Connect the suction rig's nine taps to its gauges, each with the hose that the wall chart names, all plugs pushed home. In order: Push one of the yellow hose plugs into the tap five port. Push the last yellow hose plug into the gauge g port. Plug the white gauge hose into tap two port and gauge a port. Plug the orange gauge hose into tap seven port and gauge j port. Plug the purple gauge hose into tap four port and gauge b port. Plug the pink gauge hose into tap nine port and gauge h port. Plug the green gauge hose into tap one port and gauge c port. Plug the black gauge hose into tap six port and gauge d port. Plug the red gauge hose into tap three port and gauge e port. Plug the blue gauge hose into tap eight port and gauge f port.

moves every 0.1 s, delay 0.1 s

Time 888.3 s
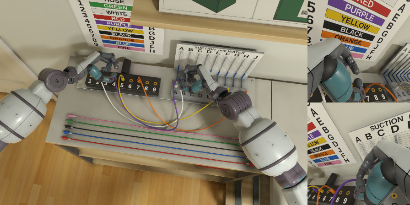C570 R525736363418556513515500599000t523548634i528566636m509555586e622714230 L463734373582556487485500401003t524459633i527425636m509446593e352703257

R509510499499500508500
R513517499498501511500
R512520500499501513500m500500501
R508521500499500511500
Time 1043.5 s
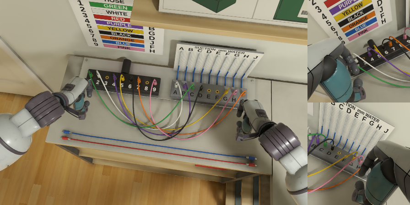C570 R580733315492600502515499599003t524542633i527576635m509554592e647687190 L434728336507600500487501401003t524459633i527425635m509445593e334692238

R519513456496499486500e510500473 L468517464500500514500e483499474
R518517458496499485500e509502474 L469520466500500515500
R516521461497500485500 L472525469500500515500
R513525466497500485500 L476529472501500515500
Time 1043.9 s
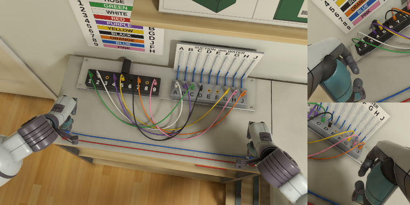C570 R589739296513599499515499599003t524542633i527576635m509554592e651688178 L418736322486599503487501401003t524459633i527425635m509445593e327692227

R509528474496500486500 L482531478501500514500
R506528482497500488500 L488530485500501512500
R504526490498500492500 L493528491499501508500
R502523495498500496500 L496523495500500504500
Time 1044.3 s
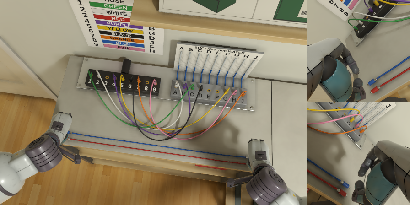C570 R594750286531595496515499599003t524542633i527576635m509554593e651692176 L410748313468595505486501401003t524459633i527425635m509445593e325696224

R500513498 L499513498
hold
R500500499 L500501500
Re499496501
